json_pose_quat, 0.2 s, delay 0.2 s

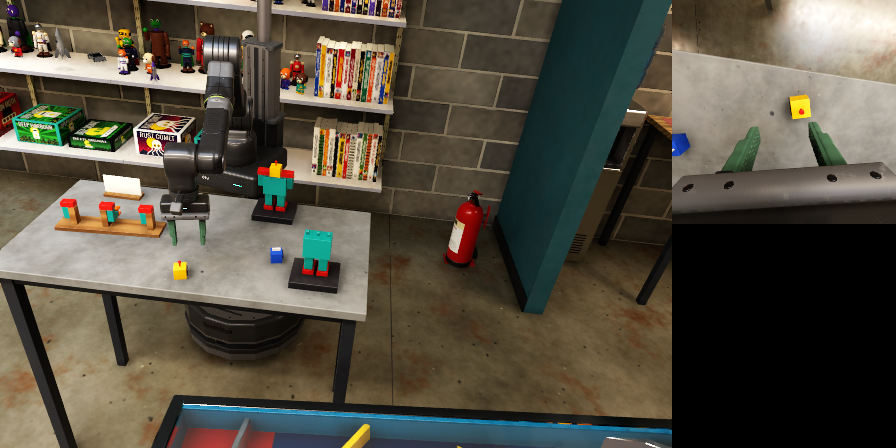R 693 199 115, 0 0 -100, 45 -89 0, 58. Base. Camera 1576 818 852, -81 -22 -54, -31 95 8
{"arm": {"position": [0.693, 0.199, 0.115], "rotation": [0.001, -0.972, -0.233, 0.002], "gripper": 0.058}, "base": [0.000, 0.000, 0.000]}

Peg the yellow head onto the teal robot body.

{"arm": {"position": [0.703, 0.171, 0.083], "rotation": [0.000, -0.971, -0.241, -0.001]}}
